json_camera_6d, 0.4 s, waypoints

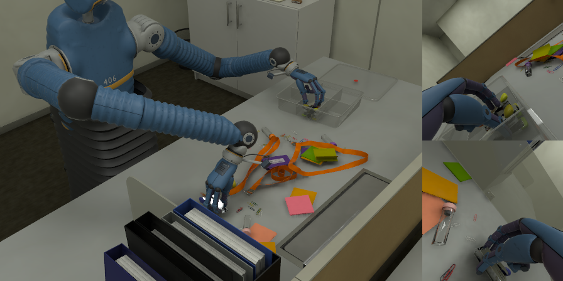R 31 201 1471, -4 80 60, -68 42 -61, 25, tips 14 23 144, 24 61 142, 6 64 142, -9 31 66. L 406 -150 1933, 28 94 20, -70 6 71, 45, tips 15 -13 145, 24 -70 142, 6 -75 141, -9 -32 65. Camera 1032, -5 -82 -56
{"right": {"position": [0.031, 0.201, 1.471], "rotation": [0.736, 0.429, -0.524, -0.676, 0.417, -0.608], "gripper": 0.025, "thumb": [0.014, 0.023, 0.144], "index": [0.024, 0.061, 0.142], "middle": [0.006, 0.064, 0.142], "ring": [-0.009, 0.031, 0.066]}, "left": {"position": [0.406, -0.150, 1.933], "rotation": [-0.657, 0.340, -0.672, -0.698, 0.063, 0.714], "gripper": 0.045, "thumb": [0.015, -0.013, 0.145], "index": [0.024, -0.070, 0.142], "middle": [0.006, -0.075, 0.141], "ring": [-0.009, -0.032, 0.065]}}

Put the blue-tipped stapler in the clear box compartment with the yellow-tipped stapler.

{"right": {"position": [0.050, 0.139, 1.481], "rotation": [0.862, 0.327, -0.388, -0.505, 0.483, -0.715], "gripper": 0.009, "thumb": [0.016, 0.032, 0.145], "index": [0.023, 0.055, 0.140], "middle": [0.006, 0.057, 0.140], "ring": [-0.009, 0.033, 0.060]}, "left": {"position": [0.415, -0.150, 1.934], "rotation": [-0.627, 0.463, -0.626, -0.668, 0.095, 0.739], "gripper": 0.043, "thumb": [0.015, -0.011, 0.144], "index": [0.023, -0.071, 0.142], "middle": [0.006, -0.072, 0.141], "ring": [-0.008, -0.032, 0.069]}}
